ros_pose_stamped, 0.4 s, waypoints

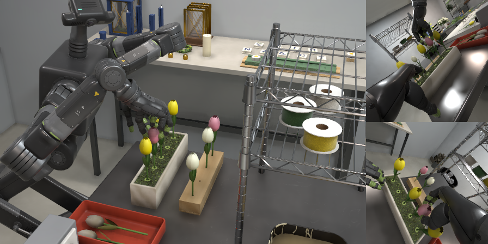R 384 -406 186, 2 0 -100, 94 34 2, 24, tips 14 25 124, 23 65 126, 6 64 125, -10 43 56, -22 42 51. L 308 -222 93, 33 -31 -89, -65 61 -46, 96, tips 15 12 123, 21 -106 124, 4 -107 125, -13 -107 122, -28 -104 102. Camera 577 -1494 840, -9 87 -49, 99 10 0
right_pose: {position: {x: 0.3842, y: -0.4064, z: 0.1855}, orientation: {x: 0.574, y: 0.819, z: 0.004, w: 0.009}}
right_gripper: {position: 0.0243}
right_thumb: {thumb_x: 0.0142, thumb_y: 0.0250, thumb_z: 0.1243}
right_index: {index_x: 0.0234, index_y: 0.0649, index_z: 0.1255}
right_middle: {middle_x: 0.0058, middle_y: 0.0637, middle_z: 0.1250}
right_ring: {ring_x: -0.0102, ring_y: 0.0432, ring_z: 0.0558}
right_little: {little_x: -0.0219, little_y: 0.0420, little_z: 0.0508}
left_pose: {position: {x: 0.3082, y: -0.2222, z: 0.0929}, orientation: {x: -0.388, y: 0.891, z: -0.215, w: 0.094}}
left_gripper: {position: 0.0960}
left_thumb: {thumb_x: 0.0150, thumb_y: 0.0123, thumb_z: 0.1230}
left_index: {index_x: 0.0209, index_y: -0.1055, index_z: 0.1243}
left_middle: {middle_x: 0.0039, middle_y: -0.1065, middle_z: 0.1251}
left_ring: {ring_x: -0.0126, ring_y: -0.1069, ring_z: 0.1215}
left_little: {little_x: -0.0282, little_y: -0.1044, little_z: 0.1022}

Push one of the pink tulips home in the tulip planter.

right_pose: {position: {x: 0.3840, y: -0.4066, z: 0.1859}, orientation: {x: 0.573, y: 0.819, z: 0.004, w: 0.009}}
right_gripper: {position: 0.0095}
right_thumb: {thumb_x: 0.0166, thumb_y: 0.0461, thumb_z: 0.1183}
right_index: {index_x: 0.0221, index_y: 0.0539, index_z: 0.1222}
right_middle: {middle_x: 0.0062, middle_y: 0.0550, middle_z: 0.1218}
right_ring: {ring_x: -0.0104, ring_y: 0.0429, ring_z: 0.0551}
right_little: {little_x: -0.0215, little_y: 0.0420, little_z: 0.0509}
left_pose: {position: {x: 0.3149, y: -0.1968, z: 0.0927}, orientation: {x: -0.388, y: 0.892, z: -0.213, w: 0.094}}
left_thumb: {thumb_x: 0.0150, thumb_y: 0.0120, thumb_z: 0.1231}
left_index: {index_x: 0.0209, index_y: -0.1066, index_z: 0.1241}
left_middle: {middle_x: 0.0040, middle_y: -0.1061, middle_z: 0.1249}
